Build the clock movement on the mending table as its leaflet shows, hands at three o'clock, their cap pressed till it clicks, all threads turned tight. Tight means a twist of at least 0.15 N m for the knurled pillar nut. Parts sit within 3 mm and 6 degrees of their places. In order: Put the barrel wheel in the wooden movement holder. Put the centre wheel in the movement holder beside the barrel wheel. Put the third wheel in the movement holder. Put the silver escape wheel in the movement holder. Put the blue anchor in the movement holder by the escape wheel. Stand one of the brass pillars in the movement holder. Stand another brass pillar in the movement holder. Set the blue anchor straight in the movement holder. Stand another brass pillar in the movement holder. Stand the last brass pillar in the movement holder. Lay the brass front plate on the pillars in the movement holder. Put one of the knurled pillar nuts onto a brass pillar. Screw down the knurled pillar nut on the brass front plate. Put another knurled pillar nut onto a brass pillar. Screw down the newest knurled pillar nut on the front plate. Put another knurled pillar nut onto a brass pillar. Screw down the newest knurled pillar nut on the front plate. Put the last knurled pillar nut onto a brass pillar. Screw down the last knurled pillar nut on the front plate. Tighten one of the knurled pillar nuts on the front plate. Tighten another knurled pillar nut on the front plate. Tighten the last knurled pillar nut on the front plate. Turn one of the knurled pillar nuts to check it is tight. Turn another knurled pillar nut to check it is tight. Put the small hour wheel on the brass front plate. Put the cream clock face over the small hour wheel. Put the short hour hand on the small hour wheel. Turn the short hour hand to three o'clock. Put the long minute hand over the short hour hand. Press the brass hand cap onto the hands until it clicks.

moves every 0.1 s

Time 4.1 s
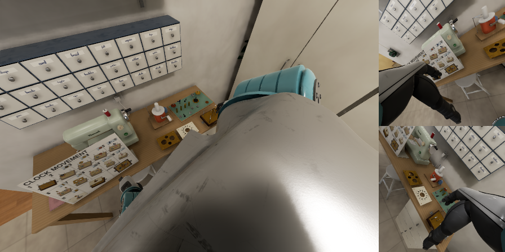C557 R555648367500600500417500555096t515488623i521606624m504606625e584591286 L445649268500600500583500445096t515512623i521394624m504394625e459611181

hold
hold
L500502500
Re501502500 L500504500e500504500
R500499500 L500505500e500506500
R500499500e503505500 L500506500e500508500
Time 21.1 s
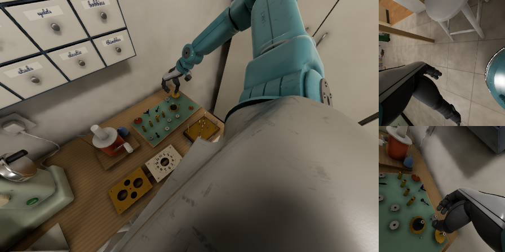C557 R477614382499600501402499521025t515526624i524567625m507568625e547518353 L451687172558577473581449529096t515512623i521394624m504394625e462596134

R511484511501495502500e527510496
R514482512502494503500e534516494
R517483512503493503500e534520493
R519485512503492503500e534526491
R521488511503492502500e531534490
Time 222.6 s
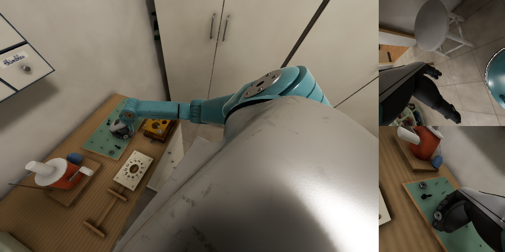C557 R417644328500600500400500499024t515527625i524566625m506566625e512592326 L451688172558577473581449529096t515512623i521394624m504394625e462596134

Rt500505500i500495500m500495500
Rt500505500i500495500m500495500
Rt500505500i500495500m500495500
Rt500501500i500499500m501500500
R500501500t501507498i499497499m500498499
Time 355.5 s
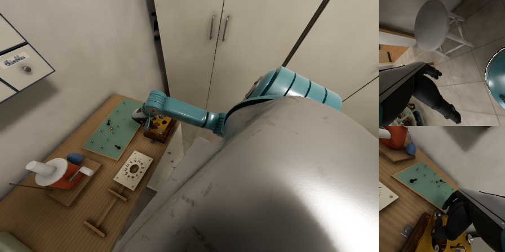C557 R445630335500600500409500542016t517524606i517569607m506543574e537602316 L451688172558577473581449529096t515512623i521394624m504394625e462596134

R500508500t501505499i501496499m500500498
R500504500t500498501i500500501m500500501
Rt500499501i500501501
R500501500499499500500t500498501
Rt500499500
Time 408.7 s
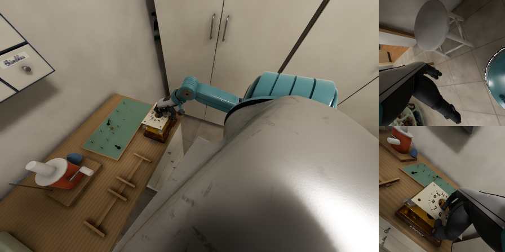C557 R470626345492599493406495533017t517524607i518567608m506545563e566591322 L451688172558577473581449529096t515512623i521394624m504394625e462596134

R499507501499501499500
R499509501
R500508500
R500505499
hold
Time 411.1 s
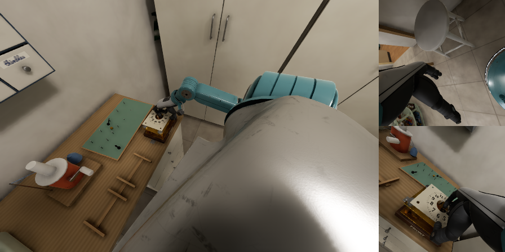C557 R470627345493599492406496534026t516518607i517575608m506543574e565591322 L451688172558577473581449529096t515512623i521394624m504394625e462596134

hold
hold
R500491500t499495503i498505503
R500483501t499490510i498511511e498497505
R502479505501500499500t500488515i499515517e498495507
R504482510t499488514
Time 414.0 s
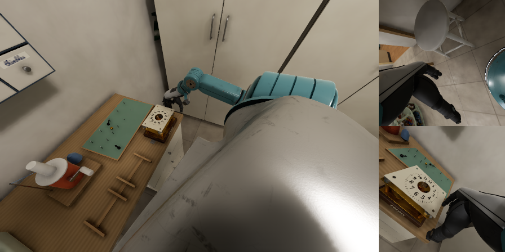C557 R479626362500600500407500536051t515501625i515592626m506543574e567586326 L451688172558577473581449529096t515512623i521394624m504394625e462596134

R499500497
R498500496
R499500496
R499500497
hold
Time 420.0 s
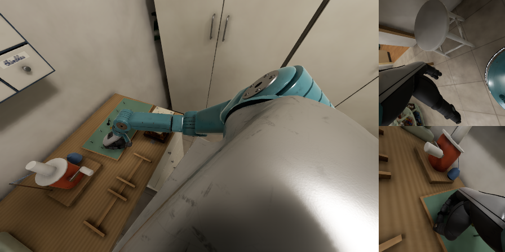C557 R412649314500600500402500482002t518533605i518558607m507543572e506597315 L451688172558577473581449529096t515512623i521394624m504394625e462596134

Rt500505499i501494498m500500497
Rm500500497
Rt500505498m500500497
Rm500500497
R501493501499501500500
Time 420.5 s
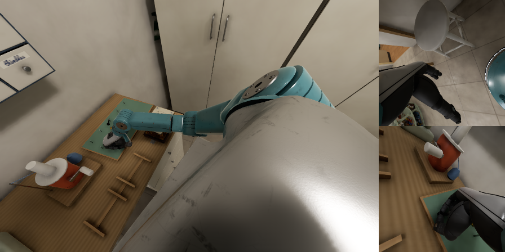C557 R412649314500600500402500482002t518534606i518558608m507544568e506597315 L451688172558577473581449529096t515512623i521394624m504394625e462596134

R503481502499502500500m500500497
R508474505500506500500
R515475509501512500500
R520480513500516500500m500501498
R523485515500518500500
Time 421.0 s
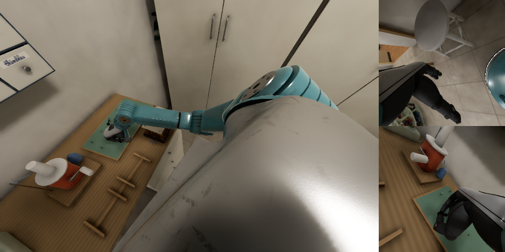C557 R417638317500600500400500497001t518534606i518558608m507544564e513598317 L451688172558577473581449529096t515512623i521394624m504394625e462596134

R524488516500519500500
R524488515501519500500
R523488515501519500500
R523488515500519500500
R523488515500519500500
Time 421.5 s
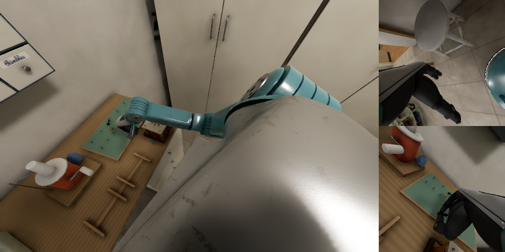C557 R431631326499600501406499535002t518534606i518558608m507545563e524602316 L451688172558577473581449529096t515512623i521394624m504394625e462596134

R524488515501519500500
R523488515501519500500
R523488515500519500500
R523489515500519500500
R524488516501519500500
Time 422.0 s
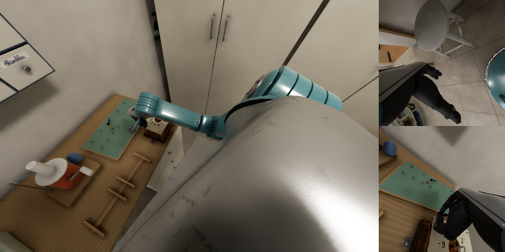C557 R442625334498600502422498563002t518534606i518558608m507545563e530603314 L451688172558577473581449529096t515512623i521394624m504394625e462596134

R524488515501519500500
R523488515501519500500
R523488515500519500500
R523488515500520500500
R521492514501518500500
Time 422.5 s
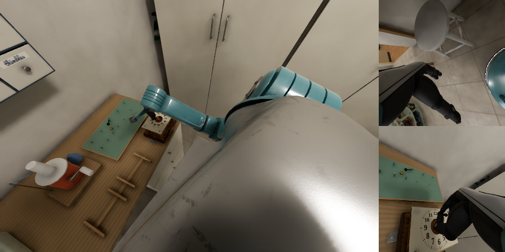C557 R455618342498600503449497586002t518534606i518558608m507545563e533605312 L451688172558577473581449529096t515512623i521394624m504394625e462596134

R518499512501515500500
R514507509500511500500
R508514505500506500500
R503514502
R500507500501501499500
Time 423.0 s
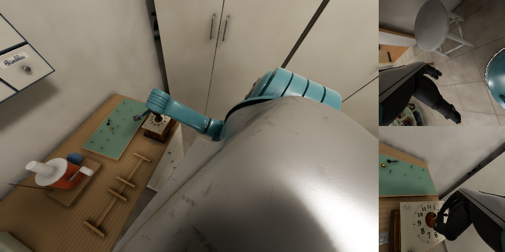C557 R461622346499600504464496593002t518534606i518558608m507545563e536606309 L451688172558577473581449529096t515512623i521394624m504394625e462596134

R500502500
R500500500500500500500i501494496
hold
hold
hold
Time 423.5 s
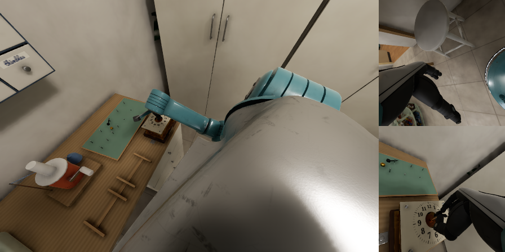C557 R461622346499600504465496594001t518534606i519557607m507545563e536606309 L451688172558577473581449529096t515512623i521394624m504394625e462596134

hold
hold
R500500500500494500500
R500500499500487499500
R500500499500484499500
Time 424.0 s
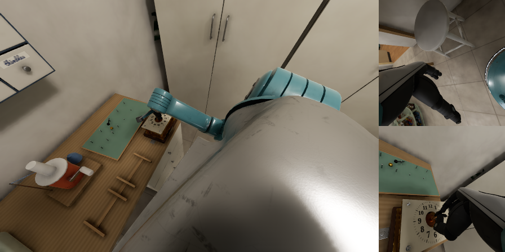C557 R461623346499600504454496589001t518534606i519557607m507545563e538605310 L451688172558577473581449529096t515512623i521394624m504394625e462596134

R500499500499486500500
R500499500499491500500
hold
hold
hold
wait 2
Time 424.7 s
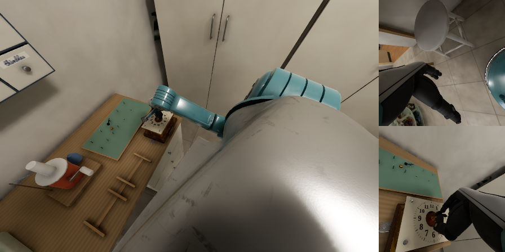C557 R461622346499600503444497583001t518534606i519557607m507545563e541604313 L451688172558577473581449529096t515512623i521394624m504394625e462596134

R500501502499495500500
R501502503498491500500
hold
R501501501500498500500
hold
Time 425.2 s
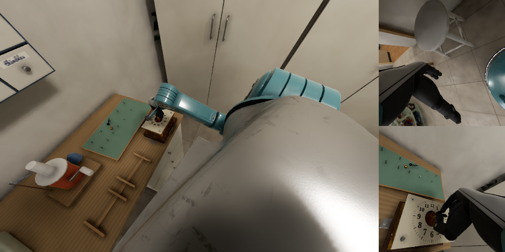C557 R461623347499600501438498578001t518534606i519557607m507545563e544603314 L451688172558577473581449529096t515512623i521394624m504394625e462596134

R500502500
R500504500
R500506500
hold
hold
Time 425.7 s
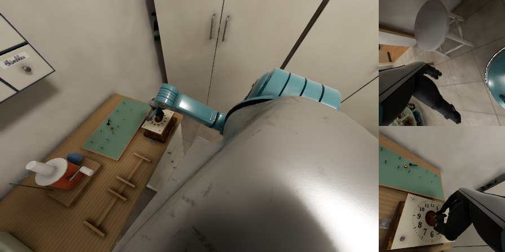C556 R461623347499600502438498578001t517535605i518558607m507545563e544603314 L450688172558577473581449529096t515512623i521394624m504394625e462596134

R499502500
R499499499
R499496499
R500495500
Rt500502500i501496499
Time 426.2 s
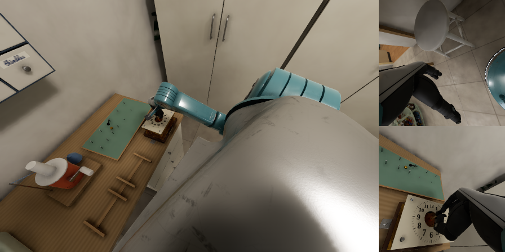C557 R461622347499600501438498578001t517535606i518557607m507545563e543603314 L451688172558577473581449529096t515512623i521394624m504394625e462596134

Rt500500501i501498499m500500501
Rt500501500m500500502
Rt500502499i500497499
Rt500503499i500498500m500500502
hold
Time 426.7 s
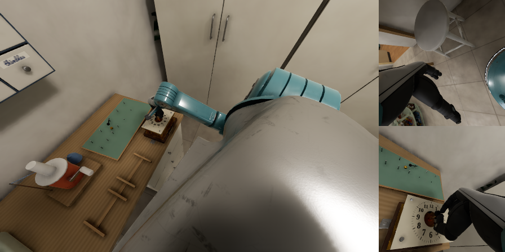C557 R461622347499600501438498578001t517534607i519556607m507545565e543603315 L451688172558577473581449529096t515512623i521394624m504394625e462596134

hold
Ri500497499m500500501
hold
hold
R500499500503499495500
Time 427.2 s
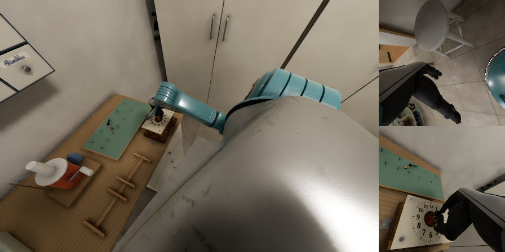C557 R461622347500600502438498578001t517534607i519556608m507544566e543603315 L451688172558577473581449529096t515512623i521394624m504394625e462596134

R499498500506498490500
R499498500508497488500
R500499500508498487500
R500499500508498488500
R499499501508498489500
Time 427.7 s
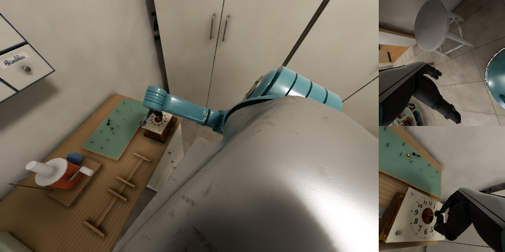C557 R462621347519597515435501576001t517534607i519556608m507544566e536601319 L451688172558577473581449529096t515512623i521394624m504394625e462596134

R500500501505498493500
R500500500
hold
hold
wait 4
R500501500501499500500
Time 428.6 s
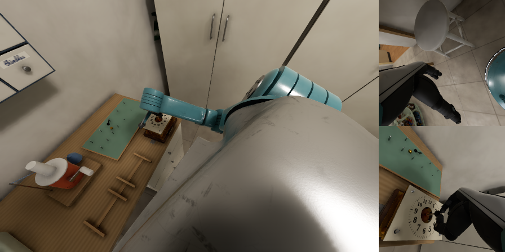C557 R462621348524595520433502575001t517534607i519556608m507544566e534600319 L451688172558577473581449529096t515512623i521394624m504394625e462596134

R499502499
R499503499501499500500
R500503500t501503498
R500504500
R500505500
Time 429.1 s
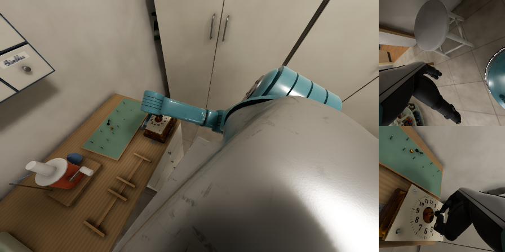C557 R462623347524595521433501574001t518534606i519556608m507544566e535601319 L451688172558577473581449529096t515512623i521394624m504394625e462596134

R500504500
Rt501504499
hold
Rt501505498i501496498m500500499
Rt501506498m500500498
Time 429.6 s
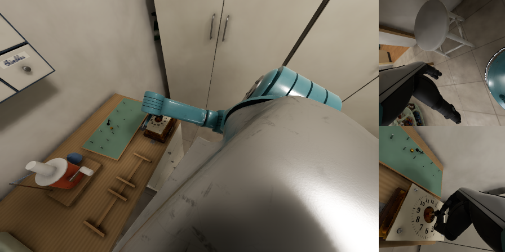C557 R462623347524595521433501574000t517535606i519556608m507544566e536601319 L451688172558577473581449529096t515512623i521394624m504394625e462596134

R499498500t501506497i501495497m500500497
R499495500
R499493500
R499493500t502506497i501495498m500501499
Rt500504499
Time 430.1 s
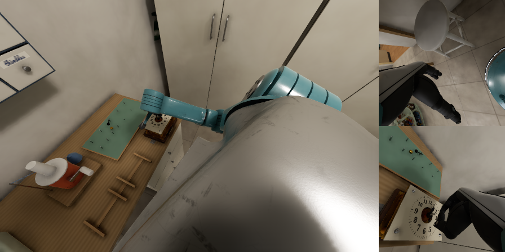C557 R462621348524595521433501574000t518539604i519552606m507545563e535600319 L451688172558577473581449529096t515512623i521394624m504394625e462596134

R500498500i500497500
Rt499501502i500499502m500498511
Rt500503502
hold
R500501500499500501500t500503500i500500499m499500502
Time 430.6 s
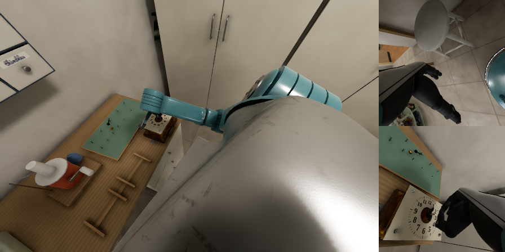C557 R462620348524595521433501574000t518540607i519552609m507543573e535600320 L451688172558577473581449529096t515512623i521394624m504394625e462596134

R500503500497500504500t500498500i499504500m499501501
R501506499495500506500t500491500i499510499
R501507499494500507500t500487500i498513499
R500507499493500508500
R500507499493500508500
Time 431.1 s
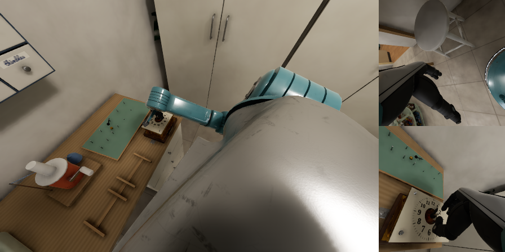C557 R462623347514598512432500574009t517530607i518564607m506544574e539601317 L451688172558577473581449529096t515512623i521394624m504394625e462596134

R501507499493500508500t500498499
R501508499493500508500
R501509500494500507500
R500511500496500505500
R500512500497500503500
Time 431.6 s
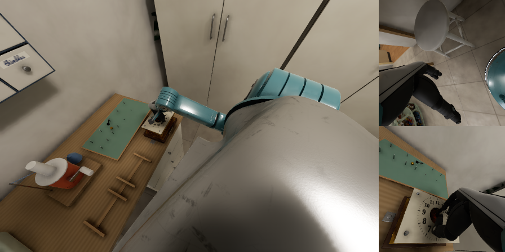C557 R461628346502600501432500574012t517528606i517566607m506544574e545602314 L451688172558577473581449529096t515512623i521394624m504394625e462596134

hold
R500502500500500501500
hold
hold
Rt500504500i500497500
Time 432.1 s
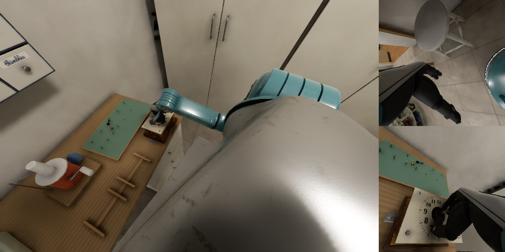C557 R461630346500600500432500574012t517528606i517566607m506544574e546603313 L451688172558577473581449529096t515512623i521394624m504394625e462596134

Rt500505500i500496500
Ri500496500
Ri500495500
hold
Rt500501500i500495500
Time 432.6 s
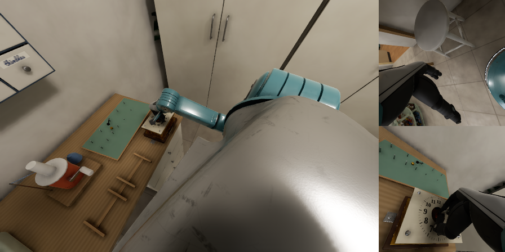C557 R461630346500600500432500574004t517533606i518561608m506544574e546603313 L451688172558577473581449529096t515512623i521394624m504394625e462596134

Rt500502500i500495500
R501501499i500501500
Rt500499500i500499500
Rt501501499i501497499m500500499
R500501500t501503498i501495498m500500497
